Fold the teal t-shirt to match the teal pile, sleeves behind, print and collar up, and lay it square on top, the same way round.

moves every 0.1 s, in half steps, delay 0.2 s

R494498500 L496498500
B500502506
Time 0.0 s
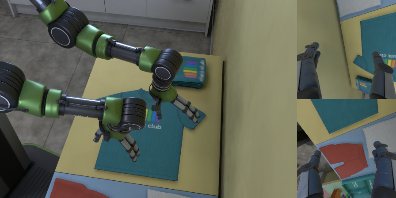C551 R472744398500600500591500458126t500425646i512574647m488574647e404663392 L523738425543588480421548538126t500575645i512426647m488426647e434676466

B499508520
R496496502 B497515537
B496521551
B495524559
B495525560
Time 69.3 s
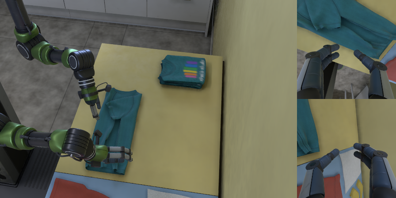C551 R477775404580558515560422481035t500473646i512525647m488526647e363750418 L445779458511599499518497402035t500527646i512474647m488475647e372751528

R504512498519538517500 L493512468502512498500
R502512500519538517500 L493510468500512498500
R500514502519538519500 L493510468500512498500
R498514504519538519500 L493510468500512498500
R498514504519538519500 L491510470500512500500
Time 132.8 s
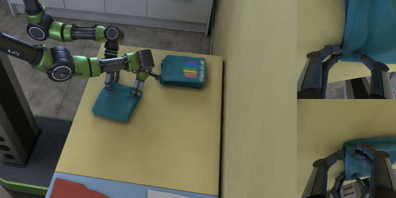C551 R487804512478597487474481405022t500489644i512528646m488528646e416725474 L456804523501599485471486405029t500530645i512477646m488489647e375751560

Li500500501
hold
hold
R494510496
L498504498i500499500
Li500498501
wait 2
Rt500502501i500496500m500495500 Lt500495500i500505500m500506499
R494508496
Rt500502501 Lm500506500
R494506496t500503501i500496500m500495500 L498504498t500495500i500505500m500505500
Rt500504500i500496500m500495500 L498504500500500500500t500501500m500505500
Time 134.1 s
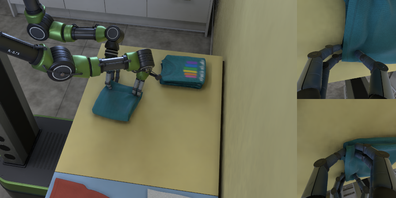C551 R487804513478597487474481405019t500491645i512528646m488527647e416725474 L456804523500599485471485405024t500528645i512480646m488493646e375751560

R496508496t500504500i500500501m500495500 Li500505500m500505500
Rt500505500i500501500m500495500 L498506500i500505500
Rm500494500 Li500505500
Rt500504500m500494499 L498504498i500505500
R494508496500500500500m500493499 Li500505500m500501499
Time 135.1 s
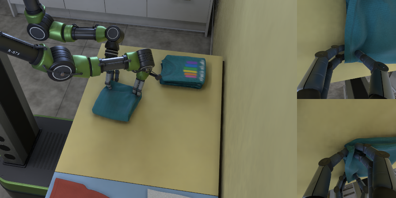C551 R487804512478597486474481405009t500498646i512528646m488520647e416725474 L456804523500599484471485406017t500529645i512492647m488499647e375751560

Rt500522485i500480494m500478491 Li500505500
Rt500518487i500484495m500479492 Lt500494499i500504498m500505498
Lt500484496i500511494m500512494
Lt500475491i500517490m500519490
Lt500475490i500517490m500517490
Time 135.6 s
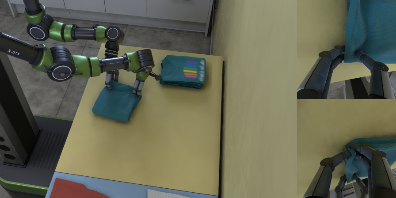C551 R487805512478597486474480406000t500505642i512519644m488518646e416725474 L456804522500599484471485406013t500529645i512498647m488500647e375751560

Lm500514491
Li500514492
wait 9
R496504498 L498502500
R496502498502500500500 L498500500
R496498498504500498500 L498496500504500498500
R496494496506500498500 L498492498506500498500
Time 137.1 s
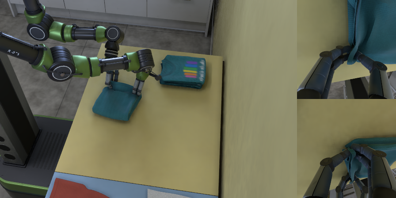C551 R486805512478597486474480405000t500505642i512519644m488518646e416725474 L456804522500599484471485406002t500523643i512502644m488506644e375751560

R496488494508500498500 L496488496508500496500
R496482494510500496500 L496484496510500496500
R496478494512500496500 L496478496512500496500
R496476494512500496500t500513492i500493498m500483494 L496474494512500496500
R498474494514500497500t500507496i500498500m500488496 L496472494514500495500
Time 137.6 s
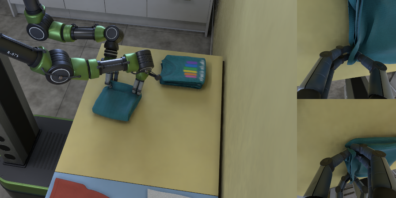C551 R486803512480597491474485405000t500505642i512518644m488518646e412729472 L455802522502599489471490405001t500522643i512502644m488505644e374751561

R496472494514500495500t500505497i500500501m500490497 L496472494514500495500
R496468494516502495500 L496470494516500495500
R494468494516500495500t500506497i500499500 L496468494516500495500
R496466494516500495500 L496466492516500495500
R496468492516500495500 L496466492516500495500
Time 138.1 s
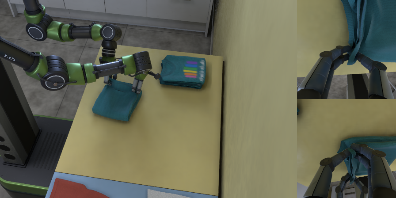C551 R486798511483598499473495404000t500504642i512519645m488518646e409732469 L455797521505600498471499404000t500521643i512502644m488505644e374751560

R498476494m500489497 L496476494
hold
hold
R498498500502500500500
hold
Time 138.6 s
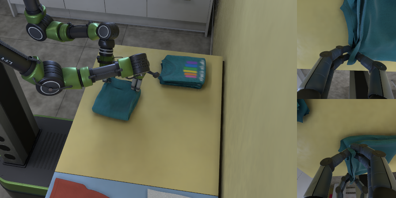C551 R486792510486599509473505404000t500504643i512519645m488518647e406735466 L455792520508599507471509405000t500521643i512502644m488505644e375751560

hold
hold
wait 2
L500500502502500500500
hold
L498500500
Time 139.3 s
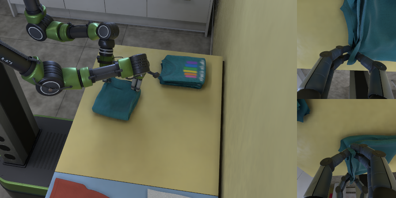C551 R486792510485598510473505404000t500504643i512519645m488518647e406735465 L455792520508599507471509405000t500521643i512502644m488505644e375751560

hold
hold
R498500500498500500500
R498502500494500502500
R498506502490500504500
R498510504486500503500
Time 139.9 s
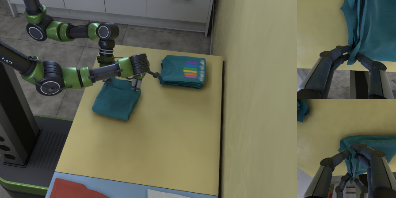C551 R486792510485599509473504404000t500504643i512519645m488518647e406735466 L455792521508599508471510405000t500521643i512502644m488505644e375751560

R496514506484500505500
R496514506482500505500
R498514506480500505500
R498516506478500507500
R498516506480500505500
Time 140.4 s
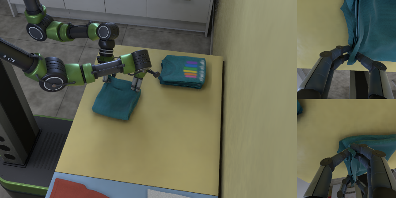C551 R486795511482598499473494404000t500504643i512519645m488518647e408732468 L455792521508599508471510405000t500521643i512502644m488505644e375751560

R498512504482500505500
R496510502486500503500i500498499
R496506502490500504500
R496504500494500502500
R498500500
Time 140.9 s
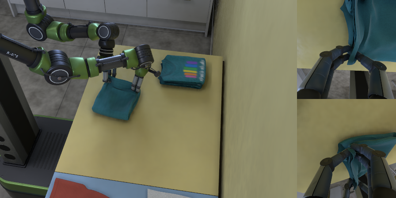C551 R485798512477596485474479406000t500504643i512519645m488518647e413728473 L455792521508599508471510405000t500521643i512502644m488505644e375751560

hold
hold
R498498500t500506497
R498498502498500500500t500495500i500502500m500496498
R498498504496500500500t500477503i500510501m500507499
R498498506494500500500t500467503i500514502m500516500
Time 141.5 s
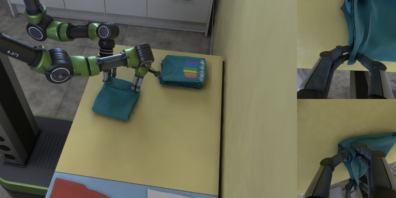C551 R485799512477596483474478406000t500503643i512520645m488518647e413727474 L455792521508599508471510405000t500521643i512502644m488505644e375751560

R498496508492498502500i500513502m500517501
R498496508490498502500t500479500
R498496508490500502500i500503500
R496496508490500502500t500494500
R496496508490500502500 Li500515492
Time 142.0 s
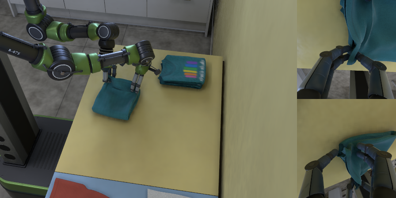C551 R485798513476595478475472407050t500466646i512534647m488534647e415725477 L455792521508599508471510405000t500521643i512502644m488505644e375751560

R496494508492500500500
R498496506494500500500
R498498502496500500500 Lt500480492
R498498500
R498498500498500500500
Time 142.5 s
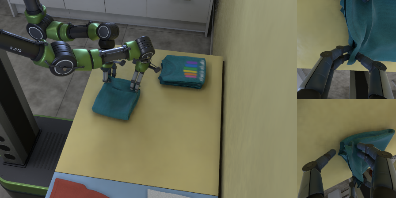C551 R485798515476593473475467409052t500465646i512534647m488534647e416722479 L455792521508599508471510405000t500521643i512503644m488505644e375751560

hold
Li500515491
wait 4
R498498500 L498496498
R498500504 L498494498
R496500508 L498488496
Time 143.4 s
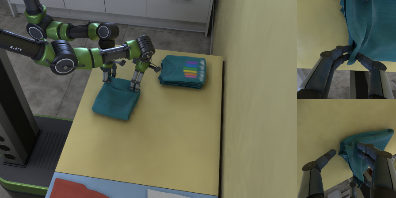C551 R485798515476593472475466410052t500465646i512534647m488534647e417722480 L455792521508599508471510405000t500521643i512503645m488505644e375751560

R496500512498500500500 L496484494
R495500516 L496480492
R495502518496500500500 L494478490
R495504518 L496478490
R497502516498500500500 L496480492
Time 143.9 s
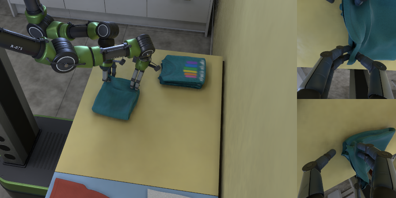C551 R485798517475592471475465410052t500465646i512534647m488534647e417721481 L455789520508599508471510405000t500521643i512503645m488505644e375751560

R498500512 L496484494
R496500508 L496488494
hold
R498498502500500500500
R498498500
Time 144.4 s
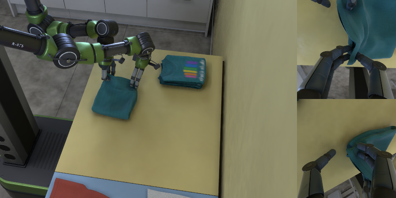C551 R484799520475592469475463410052t500465646i512534647m488534647e419718484 L454786518508599508471510405000t500521643i512503645m488505644e376751559

hold
hold
Rt500505500i500507500m500507500
Rt500516500i500519500m500519500
Rt500516500i500515501m500515501
Rt500512500i500511501m500511501
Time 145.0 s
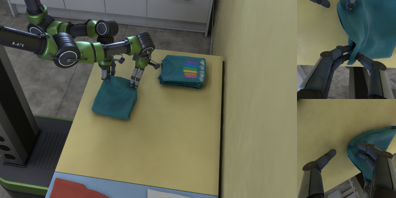C551 R484799520475592469475463410054t500470646i512541647m488542647e419717484 L454786518508599508471510405000t500521643i512503645m488505644e377751559

Ri500507501m500508501
Ri500507501m500507501
Ri500507500m500508500
Ri500507500m500508500
Ri500507500m500507500
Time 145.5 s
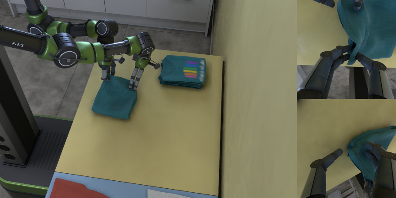C551 R484799520475592469475463410057t500482646i512556648m488557649e419717484 L454786518508599508471510405000t500521643i512503645m488505644e377751559

Ri500506500m500507500
Ri500506500m500507499
Ri500506499m500507498
Ri500507499m500507499
Ri500507499m500505499
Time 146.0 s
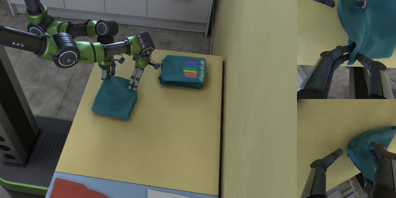C551 R484799520475592469475463410069t500482646i512567648m488569648e419717484 L454786518508599508471510405000t500521643i512503645m488505644e377751559

Ri500505499 L498498500500502498500
L498498500498502496500
R496498500 L498500500498502494500
R496500500 L498502500496500490500
R494502500 L498504502495500484500
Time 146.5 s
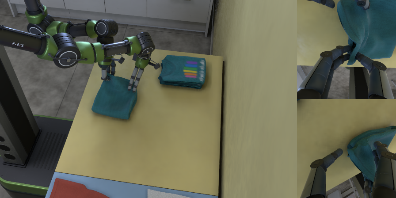C551 R484799520475592469475463410074t500482646i512574647m488574647e419717484 L454786518509599507470510405000t500521643i512503645m488505644e376751560

R492504500 L498504502495502480500
R490504502502500500500 L498506502495502478500
R488506502 L498506502493502476500
R488508502504502502500 L498506502493502474500
R486510503 L498506502493502474500
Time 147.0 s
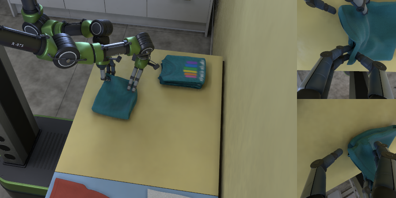C551 R484800521475592470475464410074t500482646i512574647m488574647e419718484 L455787519521598504471510405000t500521643i512503645m488505644e370751562

R488510504504502502500 L498506502493502476500
R488508502 L498506502495502480500
R490506502 L498504502495502484500
R492504502502500500500 L498502502497502486500
R494502500
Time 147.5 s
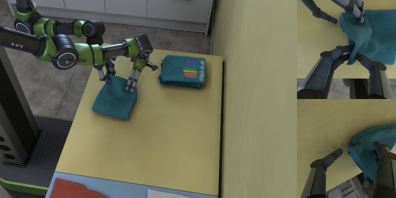C551 R481802522474592472475465410074t500482646i512574647m488574647e418719484 L455789519538593499471510405000t500520643i512503645m488505644e359750566

R496500500502500500500
hold
L498500498
hold
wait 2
L494502502498498504500
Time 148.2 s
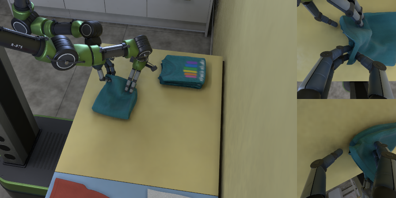C551 R481803522473593473475466409074t500482646i512574647m488574647e417720484 L455789519541591498471511405000t500520643i512503645m488505644e357749567

L490506504496496506500
L488510506496496510500
R498496500 L488512506494496510500
R498494500 L490514506494496510500
R498492500 L490514506494496510500
L490514506496498512500
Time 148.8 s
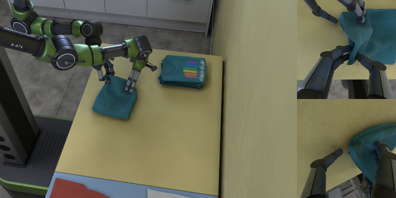C551 R481803522473592473475466409074t500482646i512574647m488574647e417720484 L454791520537593496473507404000t500520643i512503645m488505644e356749566

R496494500 L492514506496498512500
R498492500 L492514504494496510500
R498492500 L492516504494496510500
R498492500 L492516504494496510500
L494516504494496510500
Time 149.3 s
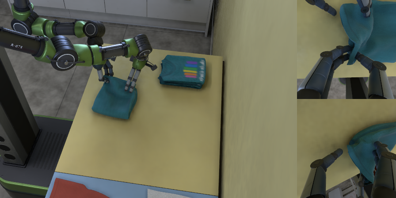C551 R481802522473593473475466409074t500482646i512574647m488574647e417720484 L452794522530595493475501403000t500520643i512503644m488505644e357749565

R498494500 L496516504496496512500t500480492
L496518504496496512500
R498494500 L496516504496496510500
L496516502494496510500
L496510500
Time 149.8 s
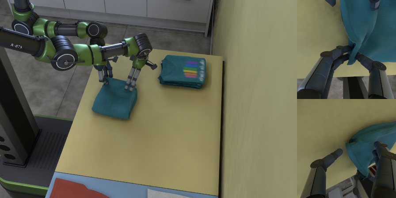C551 R481801523473593473475466409074t500482646i512574647m488574647e417720484 L451798523522597490478495403000t500520643i512503644m488505644e358750564

L498506500
hold
hold
hold
R496494496504498496500t500485500i500496500m500496500
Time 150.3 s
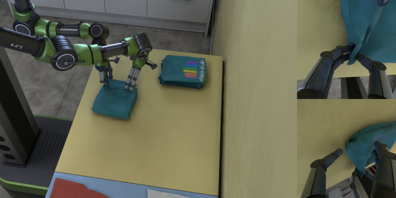C551 R481800523473593473475466409074t500482646i512574647m488574647e417720484 L451800523518597487480491402000t500520643i512503644m488505644e359750563

R494490492510496494500t500484500i500488500m500488500
R492490488512494492500i500489500m500489500
R492490488514494493500i500490499m500490499
R494492488514494493500i500489499m500490499
R494494490514494493500i500489500m500489500
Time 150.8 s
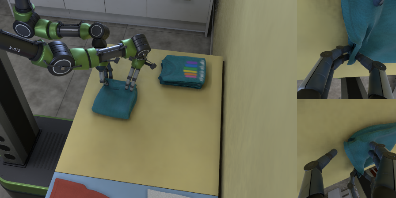C551 R480799522477595477476472407078t500467646i512562647m488562647e413724481 L451800523518597487480491402000t500520643i512503644m488505644e359750563

R494498490514496493500i500488500m500488500
R494500490514496491500i500487500m500488500
R492502490514494491500i500488500m500488500
R492506490512494490500i500488500m500488500
R494506490510496494500t500504499i500499500m500499500
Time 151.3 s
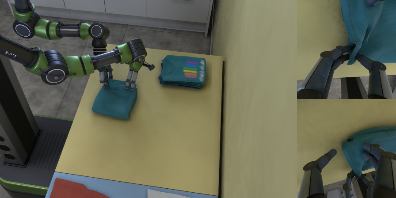C551 R480799520484598487478484404060t500466646i512543646m488543647e406732475 L451800523518597487480491402000t500520643i512503644m488505644e359750563

R496510492t500514497i500494500m500494500
R498510494t500499500i500495500m500495500
R496512496i500495500m500495500
R498510496m500497500
R498508496
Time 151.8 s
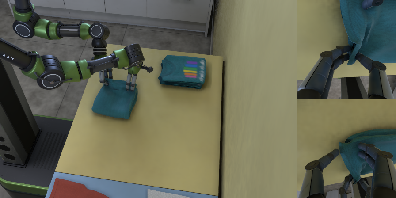C551 R479801519487599491480489403046t500472645i512535647m488535647e404734473 L451800523518597487480491402000t500520643i512503644m488505644e359750563

R498506494
R496504492
R496502492
R496502490
R496500490
